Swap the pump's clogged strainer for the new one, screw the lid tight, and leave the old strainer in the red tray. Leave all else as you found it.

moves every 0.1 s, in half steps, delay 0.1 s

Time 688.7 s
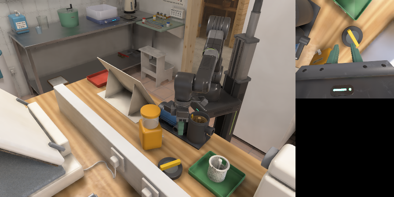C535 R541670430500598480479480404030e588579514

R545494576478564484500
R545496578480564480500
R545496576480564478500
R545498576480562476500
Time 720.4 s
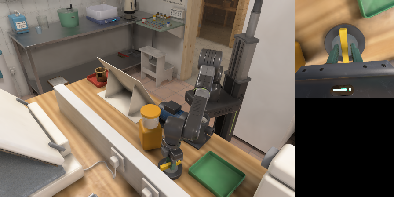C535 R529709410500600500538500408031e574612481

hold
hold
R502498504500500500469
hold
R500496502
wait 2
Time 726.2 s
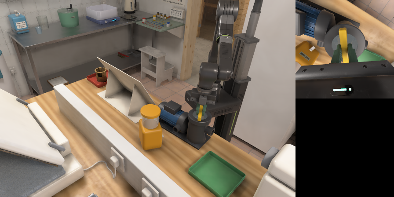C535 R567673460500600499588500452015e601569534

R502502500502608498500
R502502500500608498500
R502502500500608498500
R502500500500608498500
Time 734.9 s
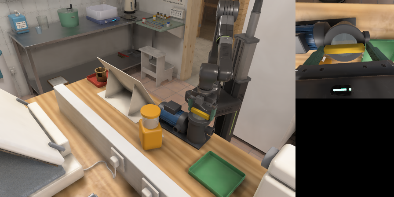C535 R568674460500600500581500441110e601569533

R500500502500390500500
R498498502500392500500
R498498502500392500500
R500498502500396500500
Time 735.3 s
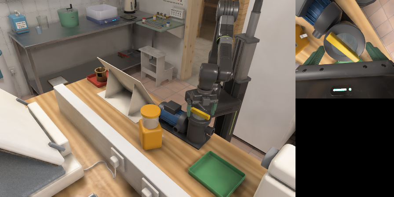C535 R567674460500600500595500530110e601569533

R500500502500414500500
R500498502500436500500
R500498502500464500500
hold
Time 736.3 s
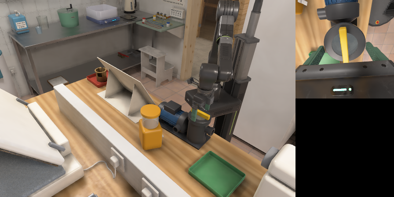C535 R568674460500600500569500572110e601569533

R500500502
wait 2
R500498502498500500460
R498498502498500500460
R498498502500500500460
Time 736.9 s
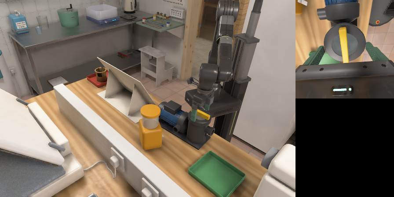C535 R568674460500600500569500572110e601569533

R500500502
R500500502500506500500
R500498502500514500460
R500498502500530500460
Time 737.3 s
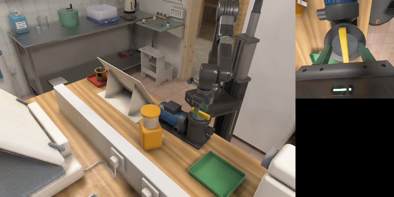C535 R567674460500600500573500568051e601569533

R500500502500546500460
R500500504500568500469
R498500502500588500500
R500500502500596500500
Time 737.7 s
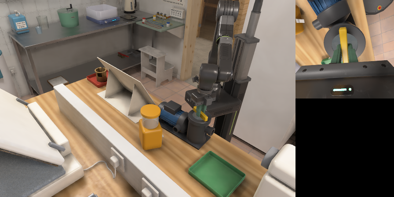C535 R567674460500600500597500525015e601569533

R500500502500598500500
R500500502500600500500
R500500504500600500500
R500500504500600500500
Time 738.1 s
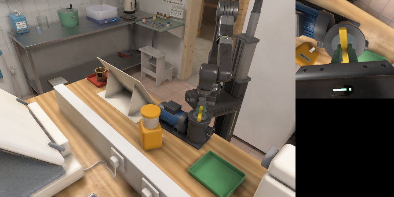C535 R567675460500600500588500452015e600569533

R500500502500600500500
R500500502500600500500
R502500502500600500500
R502500502500600500500
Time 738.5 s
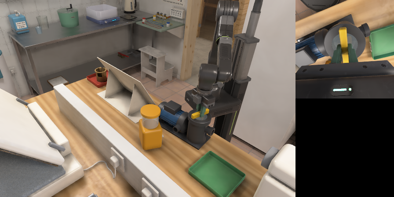C535 R567675460500600500530500405015e600569533

R502500502500600500500
R502500502500600500500
R502500502500598500500
R502500500500586500500
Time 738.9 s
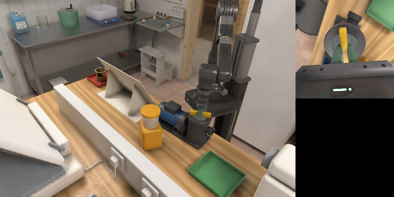C535 R567675460500600500457500410015e600569533

R502500500500566500500
R502500500500538500500
hold
hold
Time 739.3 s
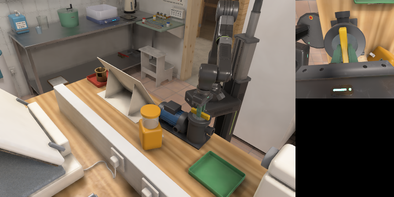C535 R567675460500600500431500428015e600569533

hold
R500500502500500500500
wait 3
R502500500500498500540
R502500500500498500540
R502500500500494500540
R500500500500486500540
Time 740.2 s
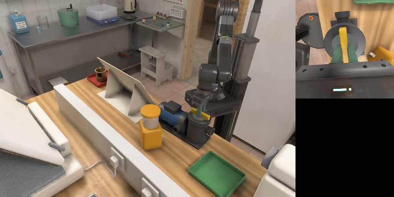C535 R567675460500600500431500427034e600569532

R500498502500476500540
R500498502500466500540
R500498502498450500526
R498500502498436500500
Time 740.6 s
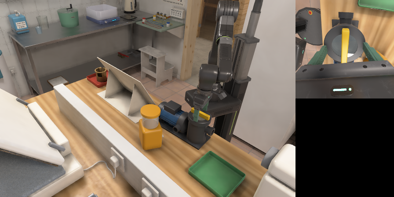C535 R568675460500600500444500417103e600569532

R498498504500420500500
R500498504500406500500
R500498502500396500500
R500500502500392500500
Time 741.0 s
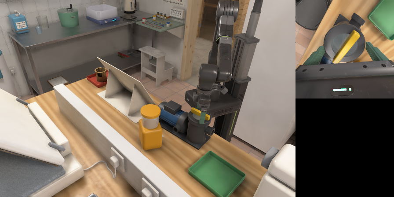C535 R568675460500600500511500401110e600569533

R500500502500390500500
R500500502500390500500
R500498502500392500500
R498498502500392500500
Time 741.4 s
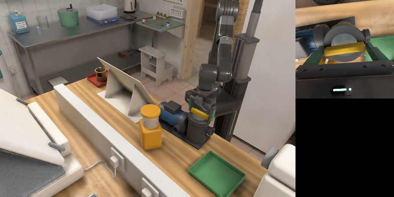C535 R568675460500600500581500441110e600569532

R498498502498390500500
R500500502498390500500
R500500504500392500500
R500498504500396502500
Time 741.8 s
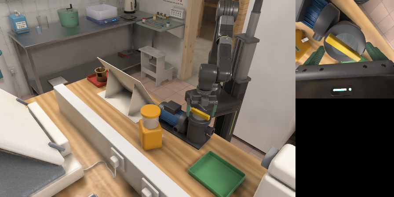C535 R567675460501600500598500520110e600569532

R500498502500414500500
R500498502500436500500
R498500502500464500500
hold
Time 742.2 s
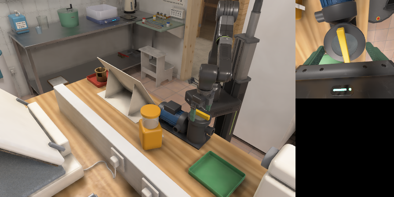C535 R567675460500600500571500571110e600569532

hold
R500498502
R500498502498500500460
R500498502498500500460
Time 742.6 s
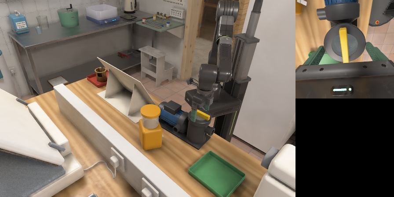C535 R567675460500600500569500572110e600569533

R500498502500500500460
hold
R500500502500502500460
R500500504500508500460
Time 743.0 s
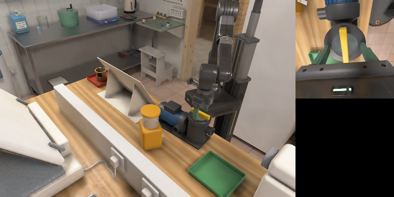C535 R567675460500600500569500572070e600569533

R500500504500514500460
R500498502500528500460
R498498502500546500460
R498500502500568500466
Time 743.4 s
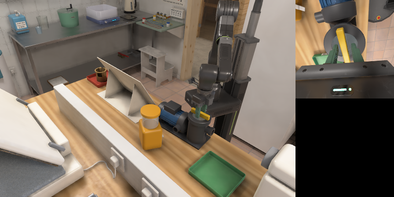C535 R568675460500600500583500555019e600569533

R498500502500588500500
R500500502500598500500
R500500502500600500500
R500500502500600500500
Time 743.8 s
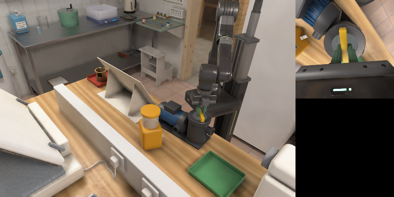C535 R567675460500600500599500488015e600569533

R500500502500600500500
R500500502500600500500
R500500502500600500500
R500500502500600500500
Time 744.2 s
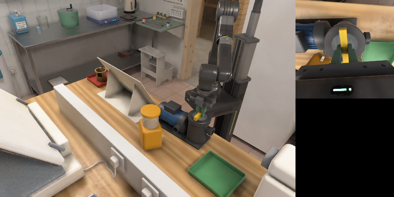C535 R567675460500600500563500423015e600569532

R500500502500600500500
R502500502500600500500
R502500502500600498500
R502500502500600498500
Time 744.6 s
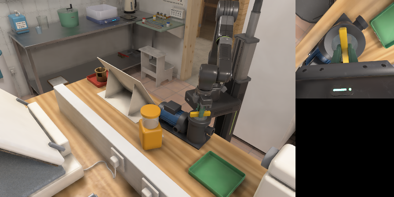C535 R567675460500600500502500400015e600569532

R502500502500596498500
R502500500500584498500
R502500500500568498500
R502498500500538500500
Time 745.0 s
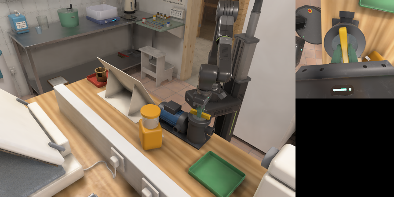C535 R567675460500600500439500421015e600569532

R502498500500512500500
hold
hold
R500498502
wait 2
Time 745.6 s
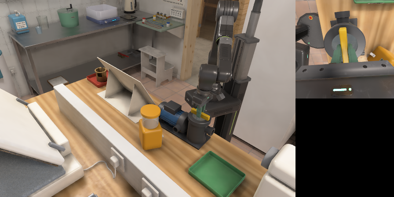C535 R567675460500600500431500428015e600569532

hold
R500498502500500500500
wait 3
R500498502500500500540
R502498500500498500540
R502498500500494500540
R502498500500488500540
R500498500500476500540
R498500502500466500540
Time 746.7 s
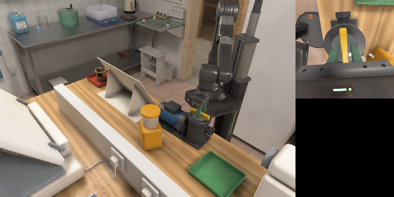C535 R568675460500600500436500423051e600569532

R498500504500452498540
R500500504500436498534
R500498502498418500500
R500498502498404500500
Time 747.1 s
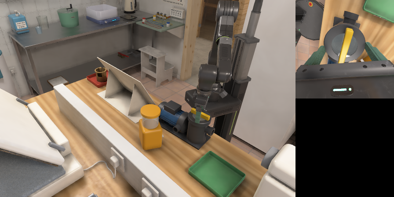C535 R567675460501600500466500406110e600569532

R500498502500396500500
R500500502500394500500
R500500502500392500500
R500498504500390500500
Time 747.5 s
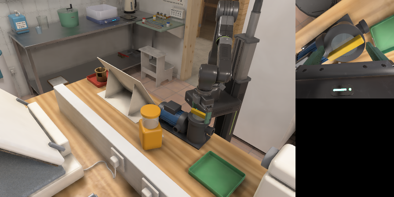C535 R567675460501600500550500413110e600569532

R500498502500390500500
R500500502498390500500
R498500502498390500500
R498498504500392502500
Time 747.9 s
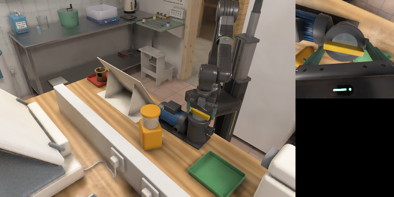C535 R568675460501600500598499479110e600569532

R500498502500392502500
R500498502500396500500
R500498502500414500500
R500500502500436500500
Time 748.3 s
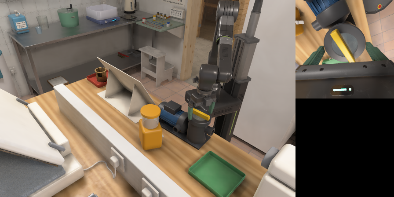C535 R567675460500600500588500548110e600569532

R500500502500464500500
hold
hold
R500498504498500500460
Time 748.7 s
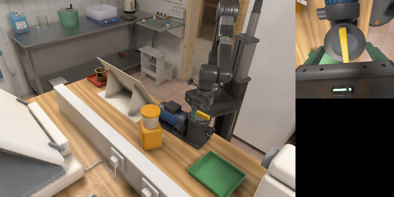C535 R567675460500600500569500572110e600569532

R500498504498500500460
R500498502500502500460
hold
R498500502500506500460
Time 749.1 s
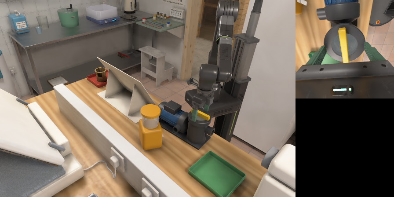C535 R568675460500600500570500572078e600569532

R498500504500514500460
R500498502500530500460
R500498502500546500470
R500498502500568500500
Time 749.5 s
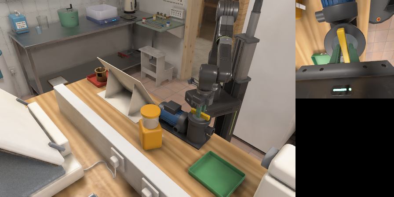C535 R567675460500600500580500559016e600569532

R500500502500588500500
R500500502500600500500
R500500502500606500500
R500498502500608500500
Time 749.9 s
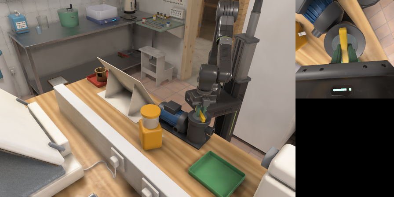C535 R567675460500600500600500496015e600569532

R500498502500608500500
R500498502500608500500
R500498502500608500500
R500498502500608500500
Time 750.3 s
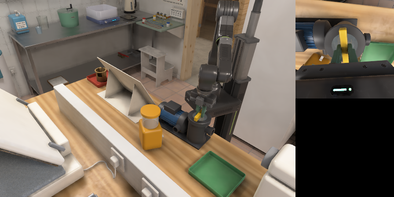C535 R567676460500600500565500424015e600569532

R500498502500608500500
R500498502500608500500
R500498502500606500500
R500498502500594500500
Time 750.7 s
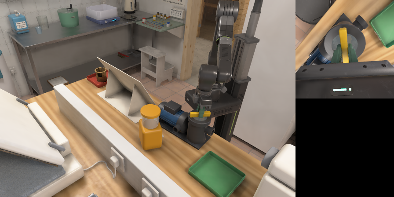C535 R567676460500600500489500401015e600569532

R500498502500578500500
R500498502500564500500
R500498502500552500500
R500498502500542500500
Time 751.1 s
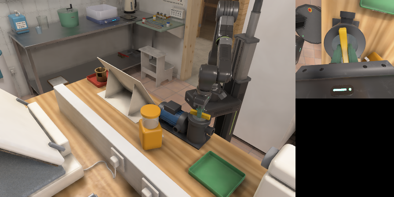C535 R567676460500600500442500418015e600569532

R500498502500534500500
R500498502500526500500
R500498502500520500500
hold
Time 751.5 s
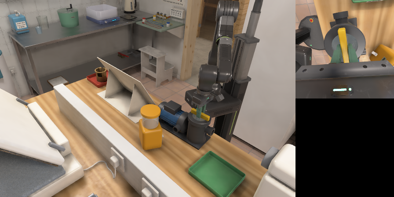C535 R567676460500600500424500435017e600569532

R500498502500508500500
hold
hold
R500498502500506500538
hold
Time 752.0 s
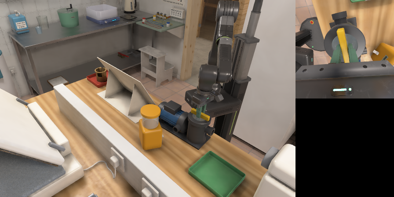C535 R568676460500600500423500436017e600569532

hold
hold
hold
hold
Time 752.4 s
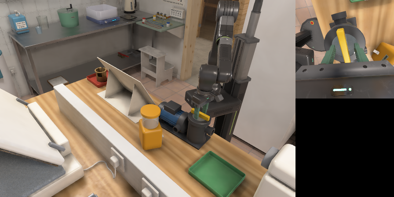C535 R568676460500600500422500438055e600569532

R498492502
R498482502
R498462504498500498500
R499438508494502497500
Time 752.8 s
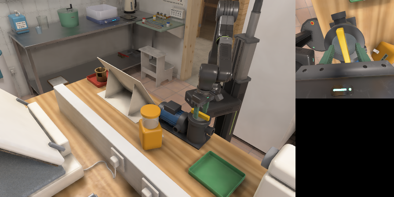C535 R567674460500600500421500438055e600569533

R493434515483504492500
R486450525470508483500
R483468532462512475500
R483478534459512474500
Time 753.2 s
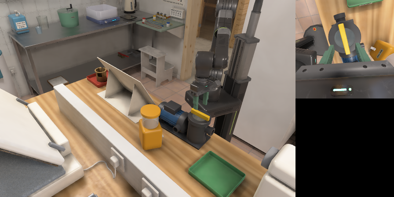C535 R565661463509598483418498442055e602565549

R483484532462512475500
R485486530466510475500
R486488523472508478500
R489492515481506486500
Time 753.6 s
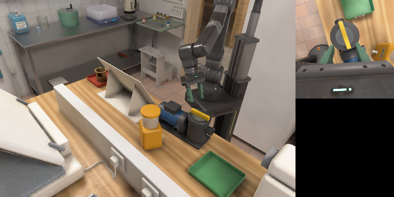C535 R562658470525586456414499450055e603565558

R497496508491502493500
R500498504
R500498502500500500500
hold
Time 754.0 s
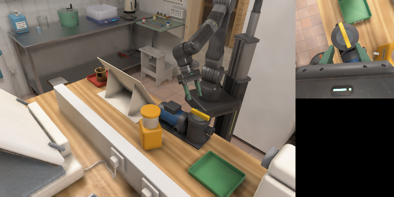C535 R561657471528582450413500451055e604565559

hold
hold
hold
R500500500
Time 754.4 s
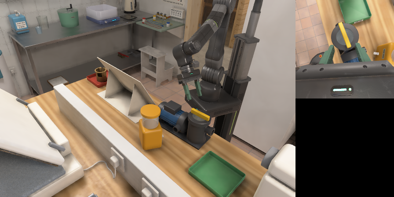C535 R561657471528582450413500451055e604564559

hold
R500500500
hold
hold
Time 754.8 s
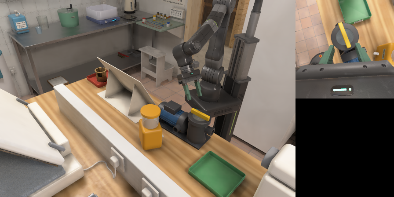C535 R561657471528582450413500451055e604565559

done
